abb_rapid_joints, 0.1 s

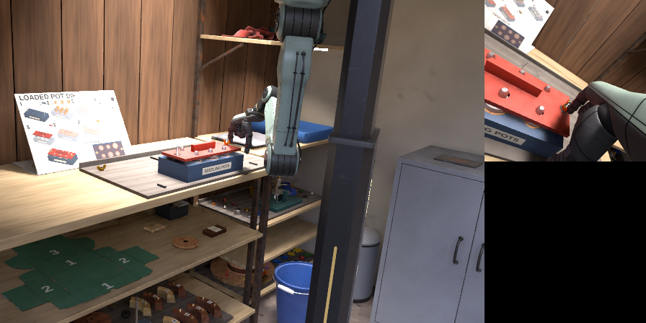R joints 67 -1 124 24 -84 -29, 350 -380 116, 12 -8 -99, 83 -53 14, 59, tips 20 5 149, 18 113 149, 8 52 89, -13 48 79. Torso joints 703. Base. Camera -223 1355 528, 29 -92 -25, -94 -32 8
MoveAbsJ [67.4,-0.9,124.3,23.8,-84.2,-28.8], vmax, fine, tool0;
g_MoveTo 58.9;
Set_thumb [19.5,4.8,148.9];
Set_index [17.7,113.4,149.1];
Set_middle [8.2,52.3,89.2];
Set_ring [-13.2,48.1,79.4];
Set_torso [703.2];
Set_base [0.0,0.0,0.0];

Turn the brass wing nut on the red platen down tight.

MoveAbsJ [63.7,-1.9,125.2,21.5,-83.2,-26.1], vmax, fine, tool0;
g_MoveTo 55.6;
Set_thumb [20.0,4.9,148.7];
Set_index [18.7,106.4,150.1];
Set_middle [8.2,52.5,88.8];
Set_ring [-13.3,48.1,79.5];
